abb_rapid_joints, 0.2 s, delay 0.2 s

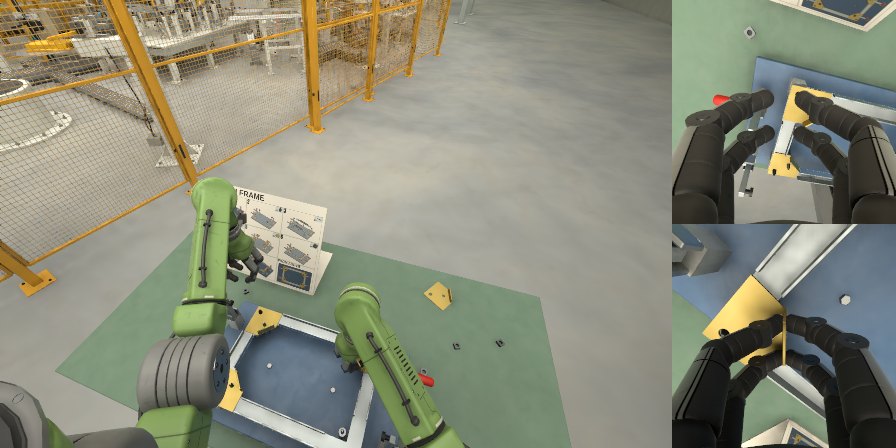R joints -32 -36 73 68 48 -134 -41, 370 -27 956, 1 -3 -100, -53 85 -3, 0, tips 19 -5 146, 18 7 145, -18 6 146, -18 -6 146. L joints 10 -7 87 32 59 -147 137, 522 275 1076, -1 0 -100, -5 -100 0, 17, tips 18 17 146, 18 -17 146, -18 -16 146, -18 17 146. Torso joints 823. Base. Camera 115 6 1673, 71 4 -70, 6 -100 0
T_ROB_R: MoveAbsJ [-31.9,-36.0,73.3,68.2,47.7,-133.9,-40.7], vmax, fine, tool0;
T_ROB_R: g_MoveTo 0.0;
T_ROB_R: Set_thumb [18.7,-5.1,145.7];
T_ROB_R: Set_index [18.4,7.2,145.4];
T_ROB_R: Set_middle [-18.4,5.9,145.8];
T_ROB_R: Set_ring [-18.4,-6.3,145.6];
T_ROB_L: MoveAbsJ [9.9,-6.9,86.5,32.3,59.1,-146.8,136.5], vmax, fine, tool0;
T_ROB_L: g_MoveTo 17.3;
T_ROB_L: Set_thumb [18.4,16.5,146.3];
T_ROB_L: Set_index [18.4,-16.7,146.4];
T_ROB_L: Set_middle [-18.4,-16.3,146.2];
T_ROB_L: Set_ring [-18.4,17.4,146.0];
Set_torso [823.2];
Set_base [0.0,0.0,0.0];

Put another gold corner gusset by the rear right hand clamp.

T_ROB_R: MoveAbsJ [-32.0,-35.3,71.3,68.3,46.1,-131.7,-42.1], vmax, fine, tool0;
T_ROB_R: Set_thumb [18.6,20.9,128.5];
T_ROB_R: Set_index [18.4,-29.6,119.2];
T_ROB_R: Set_middle [-18.4,-31.7,118.9];
T_ROB_R: Set_ring [-18.4,29.6,119.9];
T_ROB_L: Set_thumb [18.4,17.0,146.6];
T_ROB_L: Set_index [18.4,-17.5,146.6];
T_ROB_L: Set_middle [-18.4,-17.0,145.9];
T_ROB_L: Set_ring [-18.4,17.6,145.8];
